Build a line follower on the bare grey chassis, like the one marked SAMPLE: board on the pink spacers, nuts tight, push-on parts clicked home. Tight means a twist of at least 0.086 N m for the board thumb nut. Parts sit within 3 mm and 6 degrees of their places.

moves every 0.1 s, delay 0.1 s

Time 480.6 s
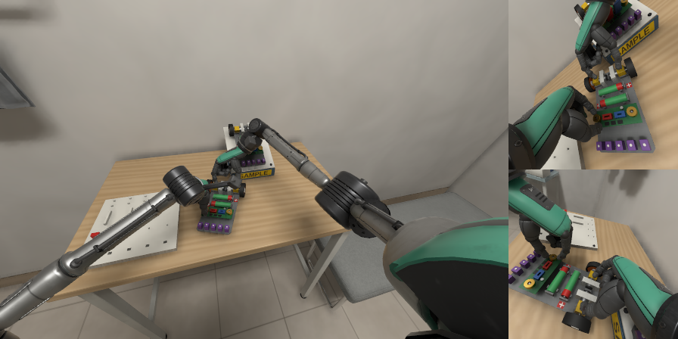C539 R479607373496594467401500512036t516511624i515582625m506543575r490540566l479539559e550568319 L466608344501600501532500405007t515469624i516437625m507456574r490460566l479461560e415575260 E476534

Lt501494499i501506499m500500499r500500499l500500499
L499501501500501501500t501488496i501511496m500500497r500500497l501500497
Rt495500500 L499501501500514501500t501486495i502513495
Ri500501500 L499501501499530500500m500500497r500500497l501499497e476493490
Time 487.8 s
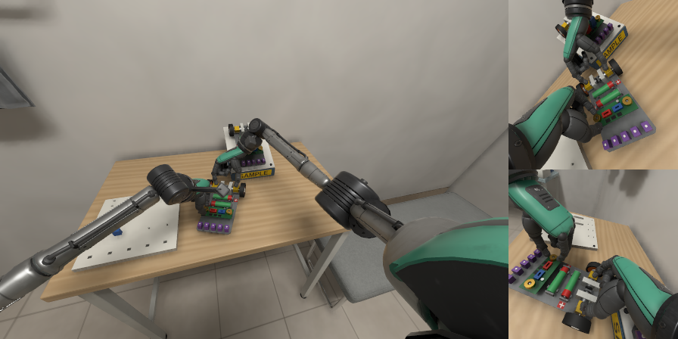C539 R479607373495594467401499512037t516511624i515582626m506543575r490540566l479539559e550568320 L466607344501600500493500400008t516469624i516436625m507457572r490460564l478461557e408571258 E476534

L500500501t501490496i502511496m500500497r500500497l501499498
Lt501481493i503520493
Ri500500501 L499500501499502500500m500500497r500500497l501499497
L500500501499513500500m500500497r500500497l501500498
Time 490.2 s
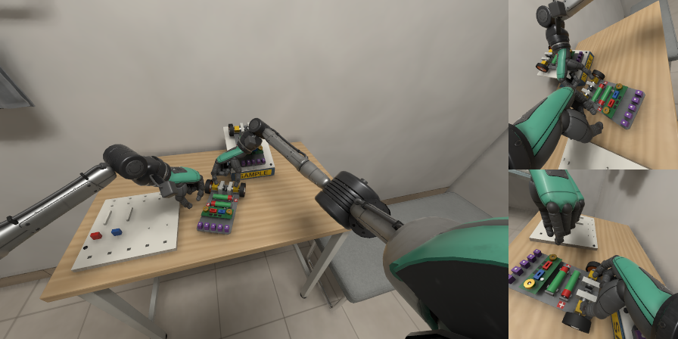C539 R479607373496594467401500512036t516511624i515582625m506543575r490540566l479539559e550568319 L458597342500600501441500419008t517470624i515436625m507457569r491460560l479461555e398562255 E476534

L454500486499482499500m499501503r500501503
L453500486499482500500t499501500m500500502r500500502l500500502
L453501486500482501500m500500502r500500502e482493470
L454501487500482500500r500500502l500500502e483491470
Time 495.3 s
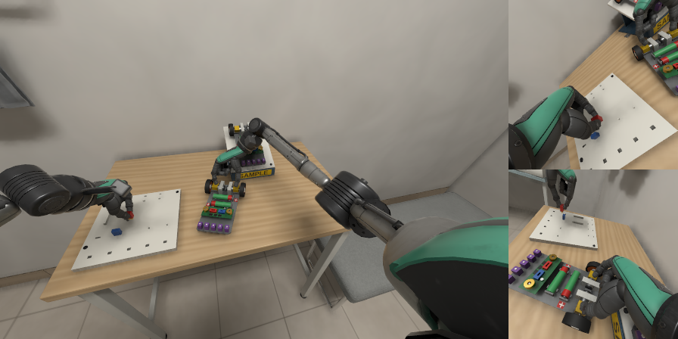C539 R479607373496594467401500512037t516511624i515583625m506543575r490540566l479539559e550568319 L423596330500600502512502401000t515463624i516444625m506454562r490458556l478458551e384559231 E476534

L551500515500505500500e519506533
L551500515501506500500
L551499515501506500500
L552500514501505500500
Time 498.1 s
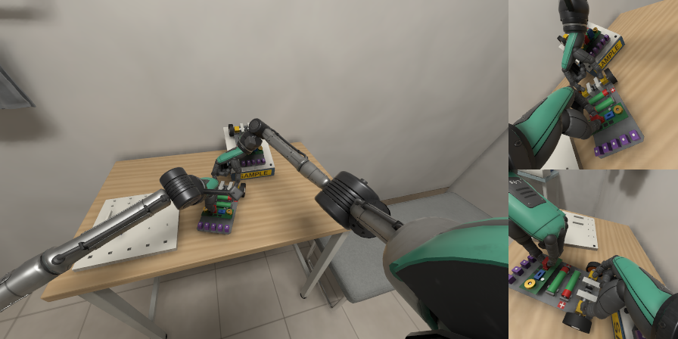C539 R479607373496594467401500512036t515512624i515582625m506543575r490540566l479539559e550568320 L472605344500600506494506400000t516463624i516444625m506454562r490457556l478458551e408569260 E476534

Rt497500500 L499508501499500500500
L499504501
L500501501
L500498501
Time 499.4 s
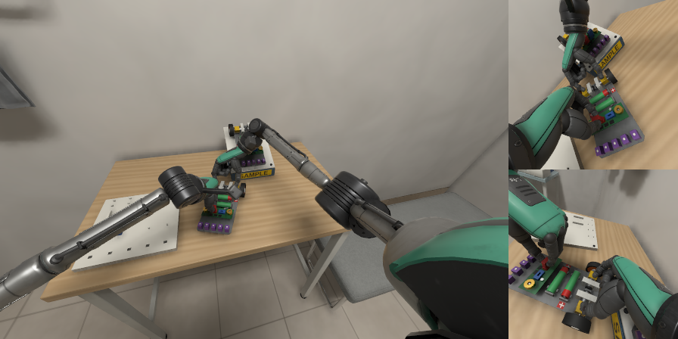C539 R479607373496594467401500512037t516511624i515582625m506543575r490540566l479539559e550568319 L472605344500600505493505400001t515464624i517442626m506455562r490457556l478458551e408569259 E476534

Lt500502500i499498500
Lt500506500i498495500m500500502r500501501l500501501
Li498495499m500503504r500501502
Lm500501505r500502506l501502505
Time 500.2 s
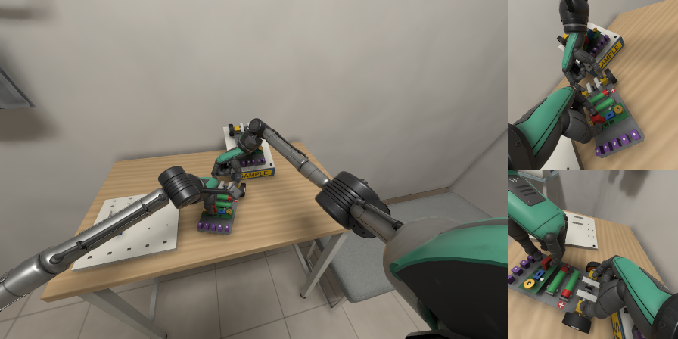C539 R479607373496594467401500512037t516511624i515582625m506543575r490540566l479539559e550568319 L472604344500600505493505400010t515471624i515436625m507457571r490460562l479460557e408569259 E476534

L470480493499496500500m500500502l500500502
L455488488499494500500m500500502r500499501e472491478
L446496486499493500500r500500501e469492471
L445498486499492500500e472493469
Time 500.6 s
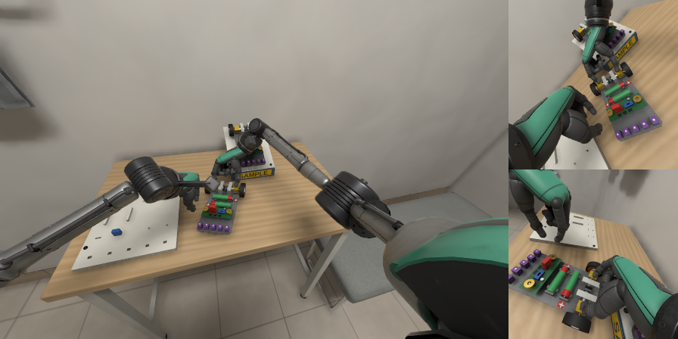C539 R479607373495594467401499512037t516511624i515583625m506543575r490540566l479539559e550568319 L461598340500600505498505400010t515471624i515436625m507457573r490460566l478461560e400565254 E476534

L446501486498492500500e474493467
Rt495500500 L446501486498492500500
L445501486498493500500
L445501486499493499500t500501500i500499500
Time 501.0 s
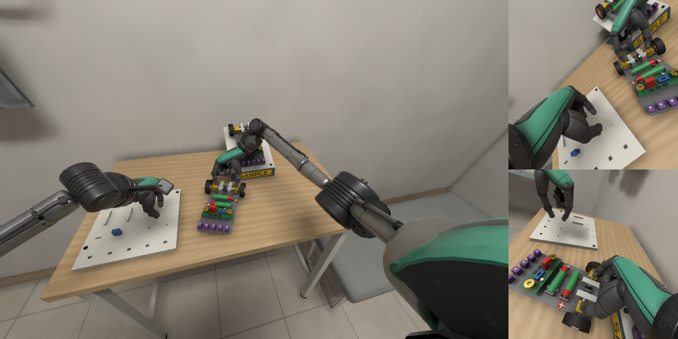C539 R479607373495594467401499512037t516511624i515582625m506543575r490540566l479539559e550568319 L438597334500600503510503401010t515471624i515436625m507456574r490460566l478461560e389562241 E476534

L445502486499493500500
L448504486499493500500
L459511489499494500500
L473518493499496500500
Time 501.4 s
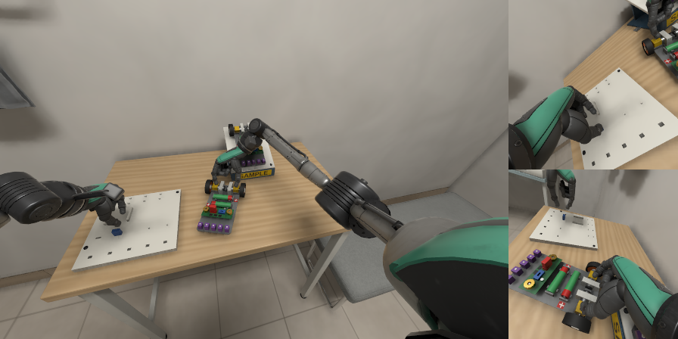C539 R479607373496594467401500512037t516511624i515582625m506543575r490540566l479539559e550568319 L413598327500600502521502402011t515472624i515435625m507456574r490460566l478461560e382559226 E476534

L487514498499498500500
L496506500
hold
hold
L500510502
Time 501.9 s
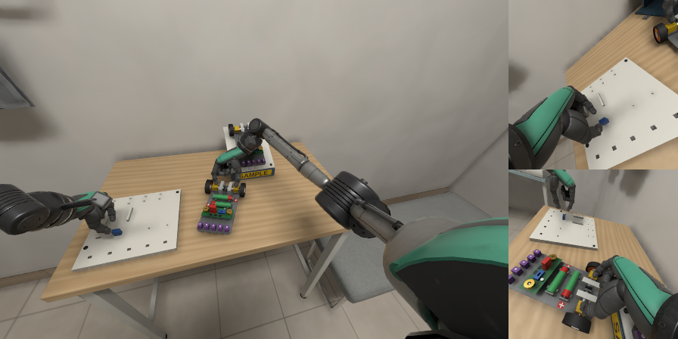C539 R479607373496594467401500512037t516511624i515582625m506543575r490540566l479539559e550568319 L408603325500600501524501403011t515472624i515435625m507456574r490460566l478461560e381559222 E476534

L500519503500501501500e501502501
L500521502
L500517502
L501511501
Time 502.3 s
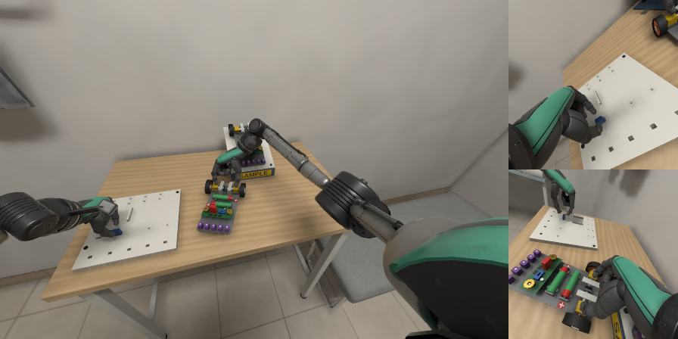C539 R479607373496594467401500512037t516511624i515582625m506543575r490540566l479539559e550568319 L408608326499600501523501403011t515472624i515435625m507456574r490460566l478461560e382559222 E476534

hold
hold
Lt500497500i499501500
Lt500495500i500503500
Rt496501500
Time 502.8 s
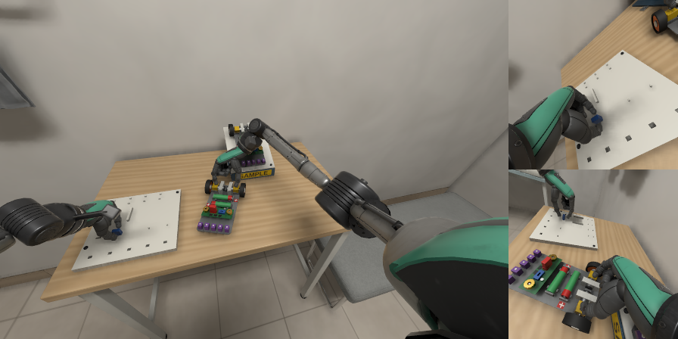C539 R479607373496594467401500512037t516511624i515583625m506543575r490540566l479539559e550568319 L408611326499600501523501403011t515472624i515435625m507456574r490460566l478461560e382560222 E476534

Lt500496500i500504500
Lt500496500i500503500
Lt500496500i500504500
Lt500496500i500504500
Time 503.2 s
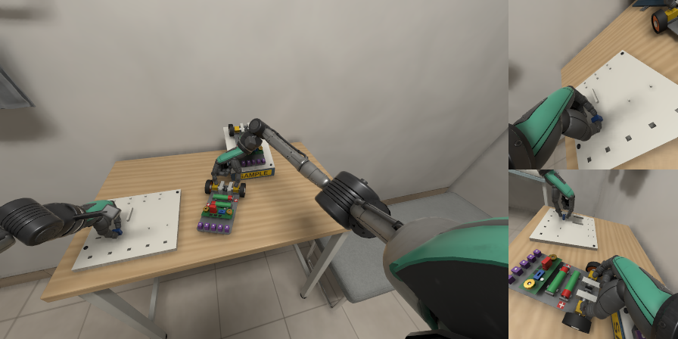C539 R479607373496594467401500512037t516511624i515583625m506543575r490540566l479539559e550568319 L408611326499600501523501403004t515466624i515438625m507456574r490460566l478461560e382560222 E476534

Lt500496500i500504500
Lt500499500i500501500
Lt501490497i502509497m500500499r500499498l501500499
Lt502481492i503518492m500500497r500500497l501500497
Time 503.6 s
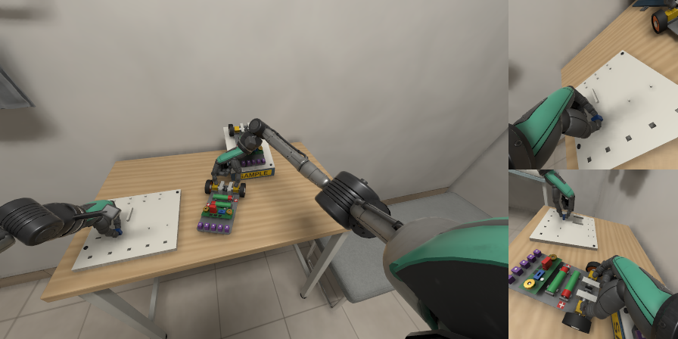C539 R479607373496594467401500512037t516511624i515583625m506543575r490540566l479539559e550568319 L408611326499600501523501403000t515464625i516441626m507456574r490460566l478461560e382560222 E476534

Lt503476489i504523489
Lm500500497r500500497l501500497
Ri501500500 Lt503476490i504523490m500500497r500500497l501500498
Lt503477490i502523489m500500497r500500497l500500498
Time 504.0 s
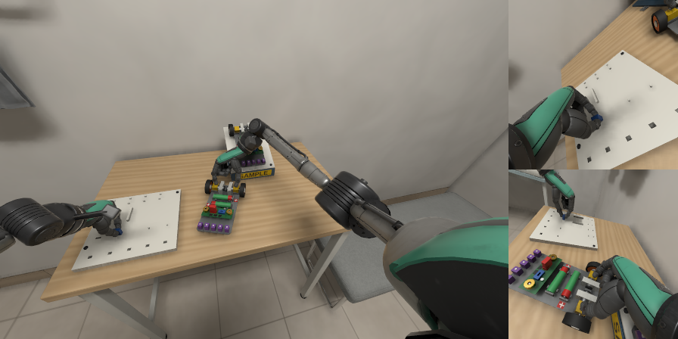C539 R479607373496594467401500512037t516511624i515583625m506543575r490540566l479539559e550568319 L408611326499600501523501403000t515461624i518443625m507456571r490460563l479461557e382560222 E476534

Lm500500497r500500497l500500498
hold
Ri499500500 L500498501m500500497r500499497l500499498
L501486501
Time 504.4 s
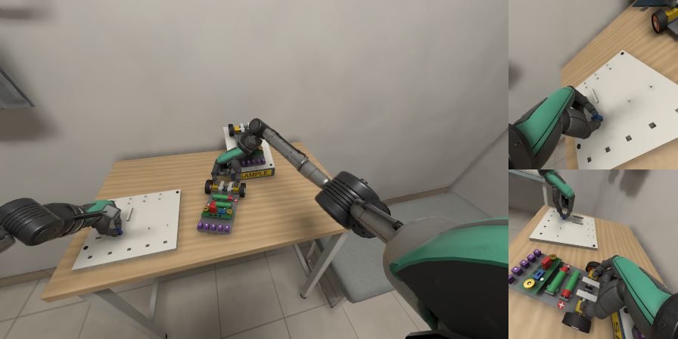C539 R479607373496594467401500512037t516511624i516583625m506543575r490540566l479539559e550568319 L408611326499600501523501403000t515461624i518443625m507456567r490460559l479460554e382560222 E476534

L504472503t504477490m500500497l500499498
L518467506500501500500
L533469509500503500500m500499498r500499499
L545481511500504500500
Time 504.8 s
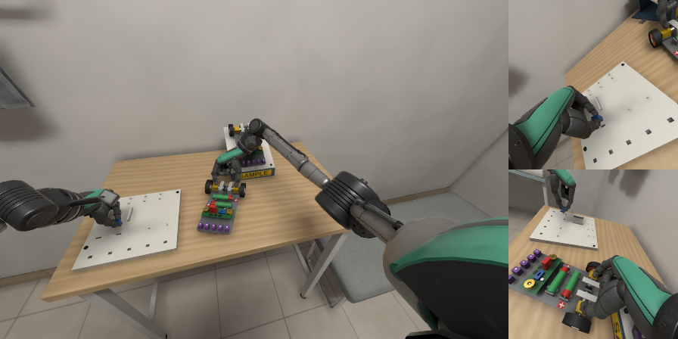C539 R479607373496594467401500512037t516511624i515583625m506543575r490540566l479539559e550568320 L413600327500600502522502402000t515461624i518443625m507456564r490459557l478459552e382559224 E476534

L552492513501505500500t505477490l500499499
L555499514501505500500r499499499e516509533
L555499514501505500500
L555500514501504500500
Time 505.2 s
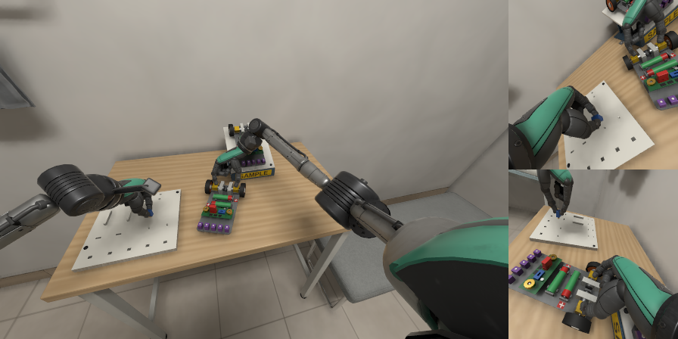C539 R479607373496594467401500512037t516511624i515583625m506543575r490540566l479539559e550568319 L434596332500600503515503401000t515461624i518443625m507455563r490458556l478458551e387562236 E476534

L555500514501504500500
L555500514502505500500
L555500513502505500500e528504532
L554501513501505500500e530502531
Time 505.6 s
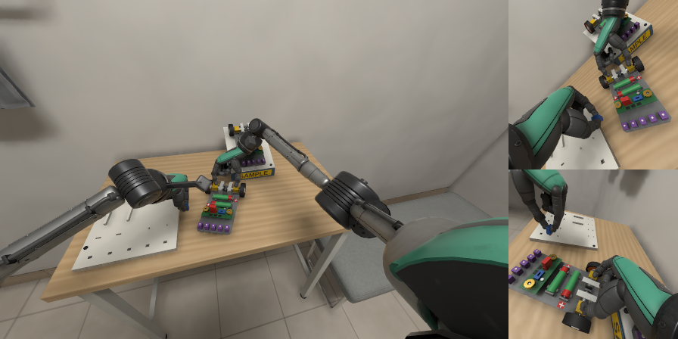C539 R479607373496594467401500512037t516511624i515583625m506543575r490540566l479539559e550568319 L458596337500600505508505401000t515461624i518443625m507455563r490458556l478458551e397565251 E476534

L552503513501505500500e531502528
L541511510
L527517507501502500500
L513514504
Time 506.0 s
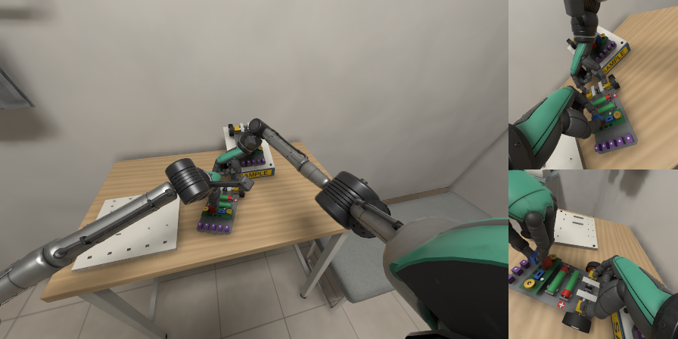C539 R479607373496594467401500512037t516512624i515583625m506543575r490540566l479539559e550568319 L477599342500600506503506400000t515461624i518443625m507455563r490458556l478458551e410567262 E476534

L504506502501501499500
Ri500499500
Lt506477490r500499500
L499500501
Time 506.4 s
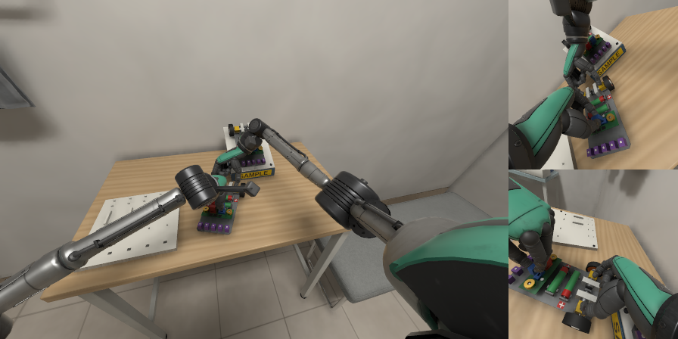C539 R479607373496594467401500512037t516511624i515582625m506543575r490540566l479539559e550568319 L479601342500600507502507400000t515461624i518443625m507455563r490458556l478458551e412568263 E476534

Ri499499500
L499500501
hold
hold
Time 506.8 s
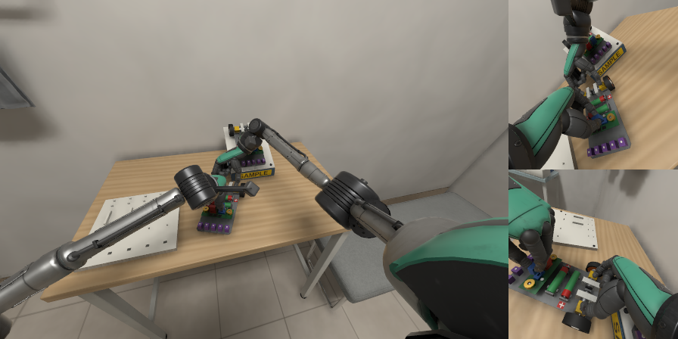C539 R479607373496594467401500512037t516511624i515582625m506543575r490540566l479539559e550568319 L479601342501600507502507400000t517461624i518443625m507455563r490457556l478458551e412568263 E476534

hold
L499502502499502501500
L499503502499504502500
L500504503499505503500
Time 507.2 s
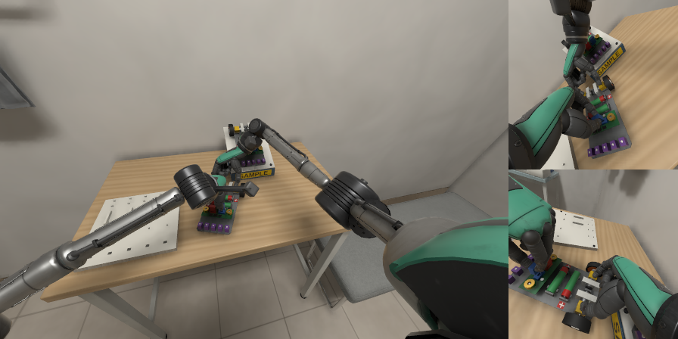C539 R479607373495594467401499512037t516511624i514582625m506543575r490540566l479539559e550568319 L479601342500600507500507400000t517461624i518443625m507455563r490457556l478458551e412568263 E476534

Ri501500500 L500505503499505502500
L500505502499503501500
L499506501
L500506501
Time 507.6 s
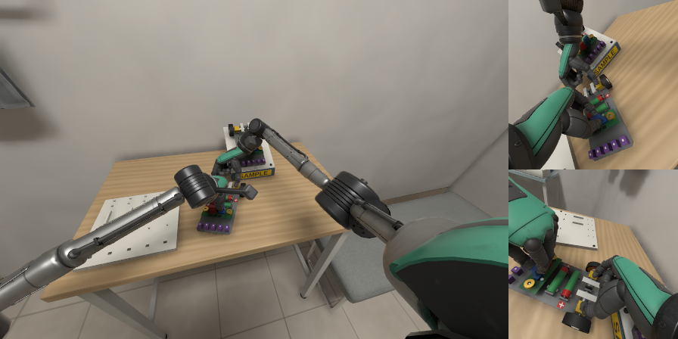C539 R479607373496594467401499512037t516511624i515582625m506543575r490540566l479539559e550568319 L479603343497600506495506400000t517461624i518443625m507455563r490457556l478458551e412568263 E476534

L500507501
hold
hold
hold
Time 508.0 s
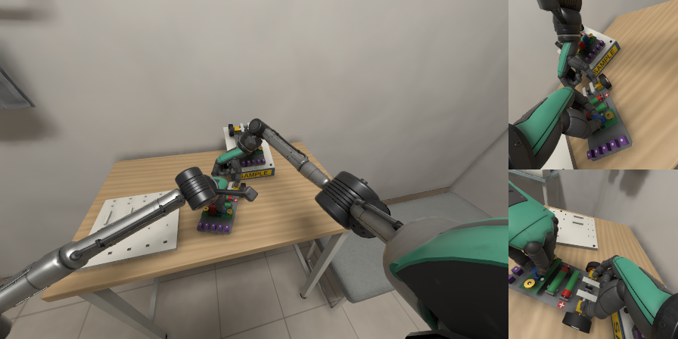C539 R479607373496594467401500512036t516512624i515582625m506543575r490540566l479539559e550568320 L479604343498600506495506400000t517461624i518443625m507455563r490457556l478458551e412568263 E476534

L499508501
L498511501
Ri499500500 L498514500499499499500
L498515500
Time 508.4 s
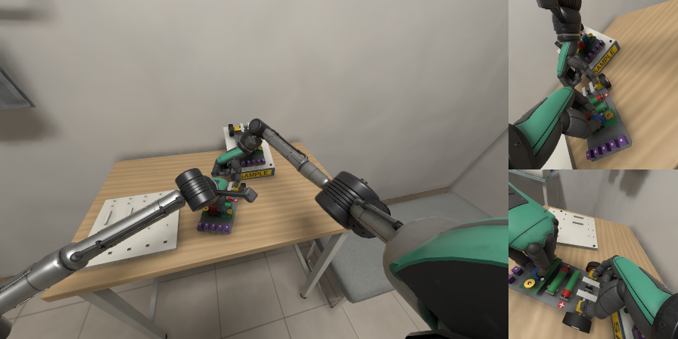C539 R479607373496594467401500512036t516512624i515582625m506543575r490540566l479539559e550568320 L479604343498600507495507400000t517461624i518443625m507455563r490457556l478458551e412569263 E476534

L498513501
hold
L498508501t501477490
L499504501
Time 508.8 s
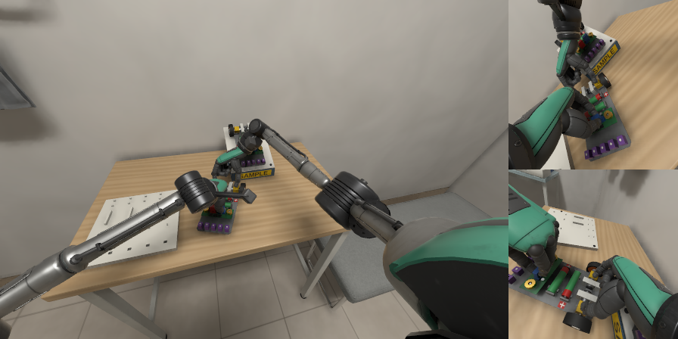C539 R479607373496594467401499512036t515512624i515582625m506543575r490540566l479539559e550568320 L479605343499600507495507400000t517461624i518443625m507455563r490457556l478458551e412569262 E476534

L499501501
L499498501
L500498501
Ri501500500 L500498501
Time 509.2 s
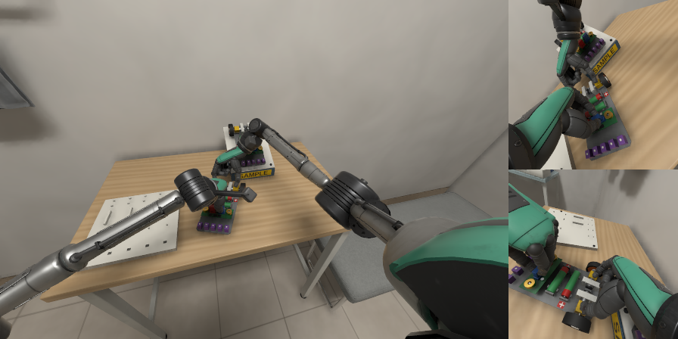C539 R479607373496594467401500512036t516512624i515582625m506543575r490540566l479539559e550568319 L478605343498600506495506400000t516461624i518443625m507455563r490457556l478458551e412569262 E476534

hold
hold
R501505499i500501500 L500500501
R501502499 L500501501t502482493i502518493
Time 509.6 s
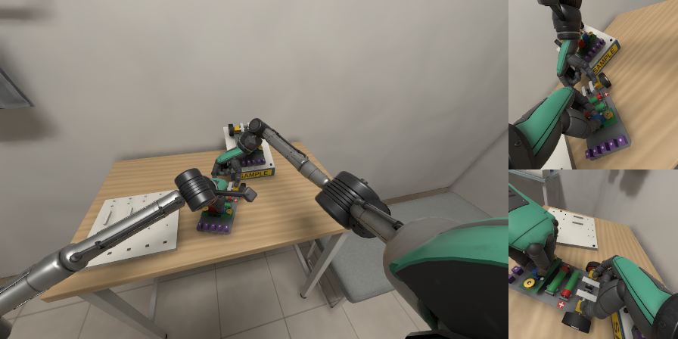C539 R479607373496594467401500512036t516511624i516582625m506543575r490540566l479539559e550568319 L479605343498600506495506400000t516461624i518443625m507455563r490457556l478458551e412569262 E476534

R501499500t496500500 Lt500494498i500506498
R502494500 L499499500t500501500i500499500
R504482500 L498488498t500501500i499499500
R509470498t502499500 L497476494t500499500i500501500e493489501
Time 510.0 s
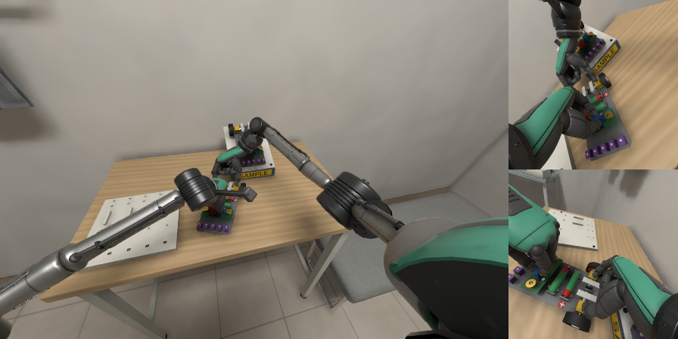C539 R479606372495594467401499512037t513512624i515583625m506543575r490540566l479539559e551568319 L479605342498600506495506400000t516463624i518441625m507455563r490457556l478458551e412569262 E476534

R522465495 L493470486t500500499i500500499e487488498
R536466491 L490474479t500505500i499497500m500501505r500501504l500501501e483491493
R545469488t501500500 L487479475t499511500i498490500m500502507l501502505
R547471488i500499500 L486481474t499506501i498495501m500502508r500503504l500501504
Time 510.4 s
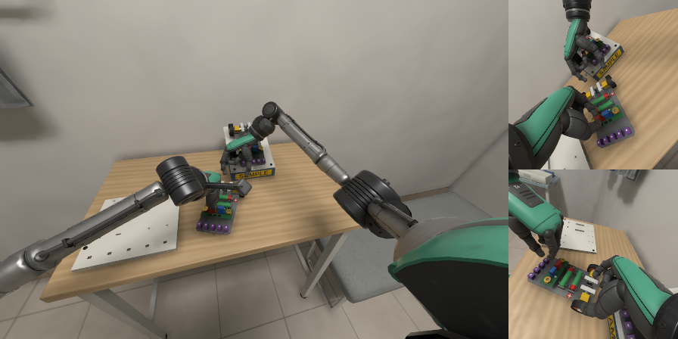C539 R488593370495594468401499512037t514511624i515583625m506543575r490540566l479539559e560567319 L476594337498600506495506400000t516463623i517441625m507455564r490458557l478458551e407565260 E476534

R542476490 L484482470t500508500i499492500m500500505r500501505l501502504
R534481492 L483481468t500504500i499497500m499499503r500501505l501502503
R519489495 L483481468t500509500i499492500m499500502r500500504l501501503
R507496498 L485483472t500508500m500500502
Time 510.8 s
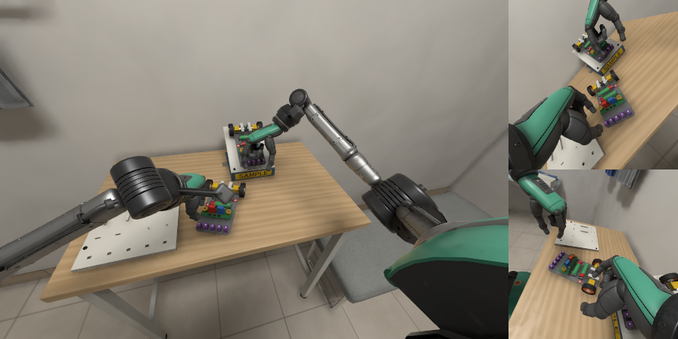C539 R505583366495594468401499512037t515511624i515582625m506543575r490540566l479539559e574566316 L469586325498600506495506400014t515473624i516432625m507457572r490460563l479461557e399563254 E476534

L490490483r500500501l500500501
L496497494r500500501l500500501
hold
hold
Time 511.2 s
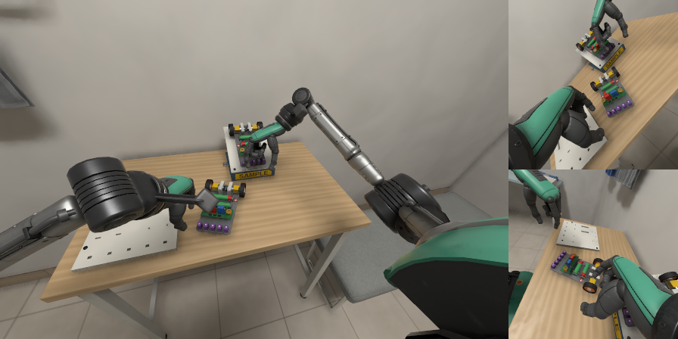C539 R507582365495594467401499512037t515511624i515582625m506543575r490540566l479539559e576565315 L465581317498600506495506400025t515481624i515426626m507457574r490460566l479462559e394562249 E476534

hold
hold
L500500499
L501500499
L501500499
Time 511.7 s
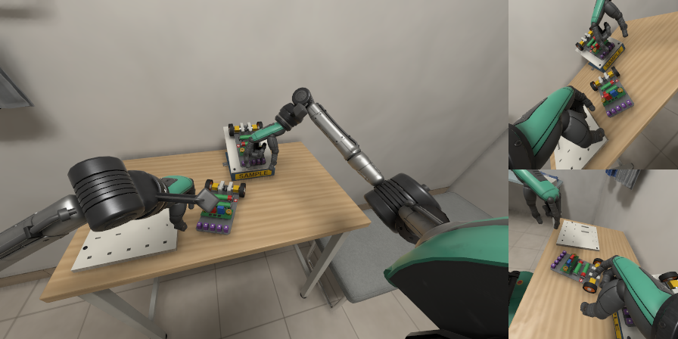C539 R507582365495594467401499512037t515511624i515582625m506543575r490540566l479539559e576565315 L465581317498600506495506400025t515481624i515426626m507457574r490460566l479461559e394562249 E476534

hold
hold
hold
hold
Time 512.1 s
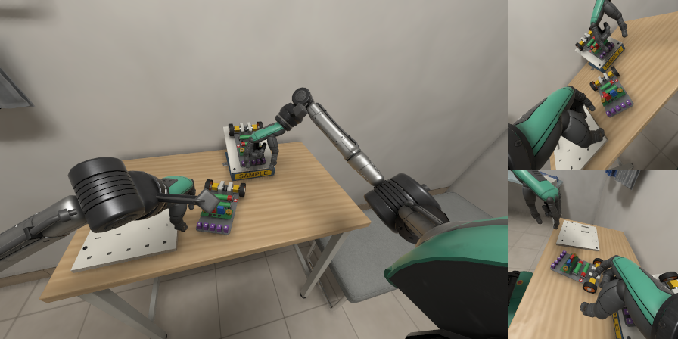C539 R507582365495594467401499512037t515511624i515582625m506543575r490540566l479539559e575565315 L465581317498600506495506400025t515481624i515426626m507457574r490460566l479461559e394562249 E476534

hold
hold
hold
hold
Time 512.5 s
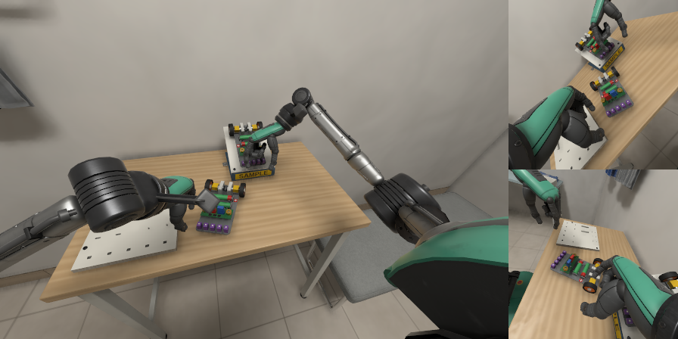C539 R507582365495594467401499512037t515511624i515582625m506543575r490540566l479539559e575565315 L465581317498600506495506400025t515481624i515426626m507457574r490460566l479461559e394562249 E476534

done
